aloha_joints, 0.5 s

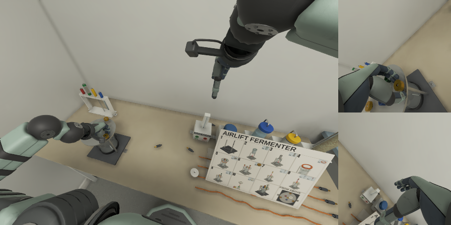R joints 158 8 69 88 75 -31 -12, 457 -22 512, 0 0 -100, 100 0 0, 81, tips 13 -10 103, 18 89 104, 3 90 105, -11 90 102. L joints 116 105 77 136 76 23 -47, 356 416 198, 0 0 -100, -96 -27 0, 33, tips 12 -17 104, 20 -62 105, 5 -62 105, -8 -33 55. Torso joints 744. Base. Camera 130 24 717, 66 19 -73, 28 -96 0
[2.021, 1.827, 1.337, 2.378, 1.333, 0.402, -0.826, 0.41, 0.012, -0.017, 0.104, 0.020, -0.062, 0.105, 0.005, -0.062, 0.105, -0.008, -0.033, 0.055, 2.755, 0.138, 1.196, 1.529, 1.302, -0.545, -0.208, 1.00, 0.013, -0.010, 0.103, 0.018, 0.089, 0.104, 0.003, 0.090, 0.105, -0.011, 0.090, 0.102, 0.744, 0.000, 0.000, 0.000]

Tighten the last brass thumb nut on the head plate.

[2.021, 1.826, 1.337, 2.377, 1.333, 0.400, -0.828, 0.28, 0.012, -0.022, 0.104, 0.020, -0.057, 0.105, 0.005, -0.057, 0.105, -0.008, -0.034, 0.054, 2.755, 0.139, 1.196, 1.530, 1.302, -0.545, -0.208, 1.00, 0.013, -0.010, 0.103, 0.018, 0.089, 0.104, 0.003, 0.090, 0.105, -0.011, 0.090, 0.102, 0.744, 0.000, 0.000, 0.000]
